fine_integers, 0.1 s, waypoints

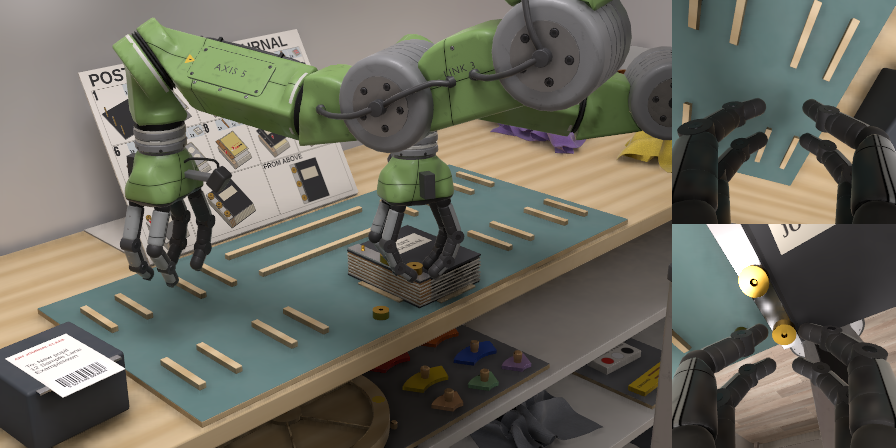R 331 54 65, -11 5 -99, -44 -90 0, 27, tips 18 -21 146, 18 21 145, -18 15 145, -18 -16 145. L 481 330 109, 0 0 -100, -32 95 0, 32, tips 18 24 147, 18 -24 146, -18 -24 147, -18 24 146. Base. Camera -495 939 626, 69 -62 -38, -67 -74 -2
33110,5395,6548,-30295,7044,1781,2668,1790,-2149,14619,1842,2119,14532,-1842,1542,14455,-1842,-1587,14469,48138,32980,10946,-5131,30958,-33,3247,1850,2406,14669,1842,-2441,14616,-1842,-2381,14670,-1842,2384,14641,0,0,0

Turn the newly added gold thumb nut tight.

33109,5329,6547,-30246,7105,1891,3275,1821,-2217,14611,1842,2715,14636,-1842,1995,14602,-1842,-1975,14614,48154,33004,10908,-5152,30949,-32,3174,1849,2328,14664,1842,-2502,14699,-1842,-2347,14679,-1842,2314,14632,-17,-31,-1
